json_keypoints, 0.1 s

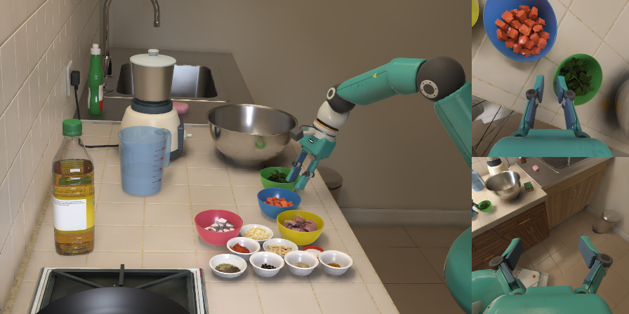R 318 -330 308, 83 19 -52, 21 -98 -3, 96. L 569 260 55, 24 28 -93, 95 -27 17, 23. Camera -176 1521 696, 55 -74 -38, -78 -62 8
{"right": {"points": [218.4, -353.7, 370.9, 305.7, -273.8, 309.5, 330.0, -387.2, 306.3]}, "left": {"points": [540.0, 226.6, 166.2, 589.7, 254.5, 58.4, 548.9, 266.1, 51.2]}}

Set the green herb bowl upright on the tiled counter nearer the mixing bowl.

{"right": {"points": [217.9, -353.8, 370.9, 305.3, -274.0, 309.6, 329.6, -387.3, 306.4]}, "left": {"points": [530.5, 222.1, 196.7, 588.7, 247.7, 90.4, 530.9, 264.1, 80.2]}}
